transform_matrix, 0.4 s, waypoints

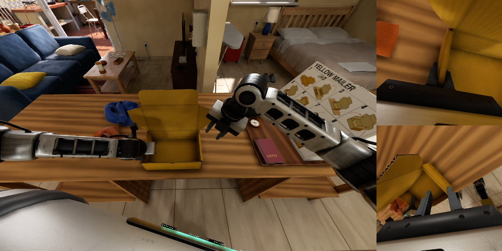R 407 -6 977, 7 27 -96, -27 -92 -28, 35. L 361 274 825, 49 14 -86, 26 -97 -1, 9. Base. Head 14 50. Camera 114 18 1348, 63 16 -76, 24 -97 0
right matrix: 0.959 -0.274 0.072 0.407 -0.283 -0.919 0.273 -0.006 -0.008 -0.282 -0.959 0.977; gripper: 0.035
left matrix: 0.834 0.260 0.486 0.361 0.222 -0.965 0.137 0.274 0.505 -0.006 -0.863 0.825; gripper: 0.009
base: 0.000 0.000 0.000
head: 0.242 0.870

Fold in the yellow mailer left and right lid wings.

right matrix: 0.619 -0.759 -0.203 0.436 -0.572 -0.612 0.545 0.002 -0.538 -0.222 -0.813 1.050; gripper: 0.043
left matrix: 0.838 0.254 0.483 0.361 0.219 -0.967 0.129 0.273 0.500 -0.002 -0.866 0.818; gripper: 0.000
head: 0.240 0.869
